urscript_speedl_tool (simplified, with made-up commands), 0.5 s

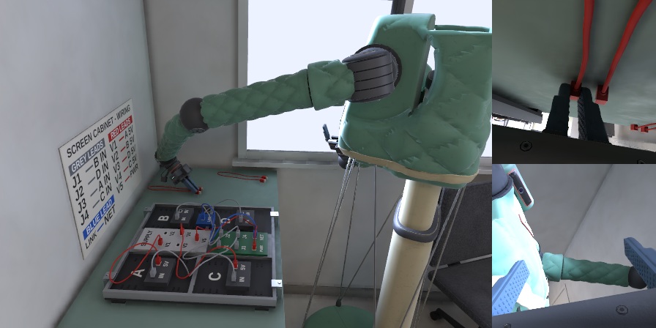R 399 486 1450, -40 -86 -31, -78 14 60, 110. L -227 784 1436, 67 70 -25, 35 1 94, 11. Base. Camera 1664, 0 41 91, 100 -1 0

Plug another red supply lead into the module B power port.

right: speedl(in_tool([0.000, 0.000, 0.000, 0.00, 0.00, 0.00]), a=5)
right: rq_move(0)
left: speedl(in_tool([-0.062, 0.000, -0.062, 0.00, 0.00, 0.00]), a=5)
left: rq_move(255)
set_base([0.000, 0.000, 0.000])
